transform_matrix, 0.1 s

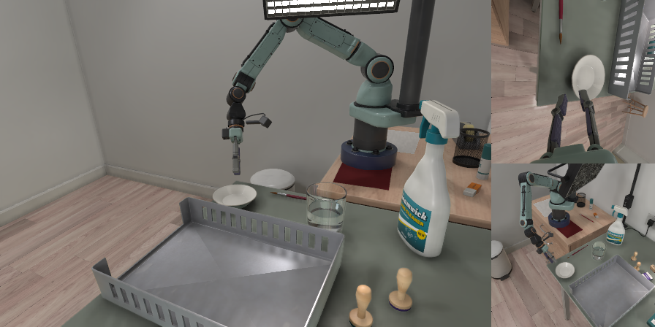R 454 72 61, 19 56 -81, 26 77 59, 22. Camera 632 846 412, -23 -89 -39, -96 27 -5
matrix: -0.947 0.260 0.190 0.454 0.322 0.766 0.556 0.072 -0.001 0.587 -0.809 0.061; gripper: 0.022

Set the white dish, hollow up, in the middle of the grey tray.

matrix: -0.947 0.260 0.191 0.457 0.322 0.766 0.556 0.078 -0.002 0.588 -0.809 0.053
